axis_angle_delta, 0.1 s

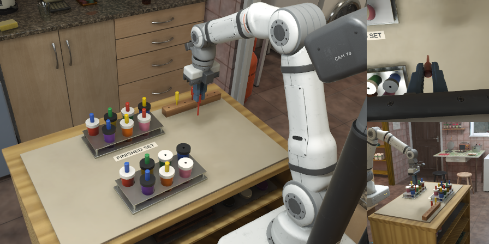R 575 -16 1092, 3 -1 -100, 3 -100 1, 13. Base. Camera -305 631 1815, 66 -44 -61, -53 -85 5

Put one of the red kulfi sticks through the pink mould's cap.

position: -4.1 3.8 0.0; rotation: 0.99 -0.13 0.00 0.5; gripper: 0.0
base: 0.0 0.0 0.0
